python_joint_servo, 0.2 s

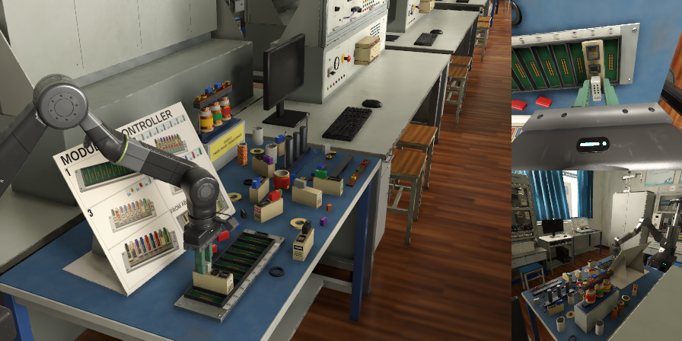R joints 39 58 64 0 58 51, 501 -438 81, -1 0 -100, -100 0 1, 23. Torso joints 488. Base. Camera -527 -1071 886, 82 39 -41, 42 -91 -1
arm.servo_j([0.675, 1.012, 1.117, -0.003, 1.015, 0.895])
arm.gripper.move(0.023)
torso.move(0.488)
base.move(0.000, 0.000, 0.000)

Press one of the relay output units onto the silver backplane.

arm.servo_j([0.674, 0.957, 1.134, -0.004, 1.049, 0.879])
